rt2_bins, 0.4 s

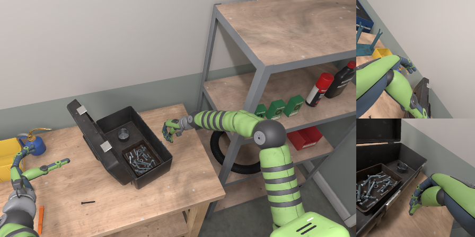R 760 -81 975, -2 11 -99, 90 44 3, 5, tips 15 30 146, 23 48 143, 6 53 145. L 588 406 1336, 68 -68 -29, -68 -73 12, 118, tips 15 27 141, 23 -110 144, 6 -110 144. Camera 21 234 2094, 58 -28 -76, -36 -93 6

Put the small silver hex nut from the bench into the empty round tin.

0 162 170 171 158 117 112 255 128 128 128 128 128 128 128 128 128 128 128 128 128 128 128 0 128 128 128 128 128 128 128 128 128
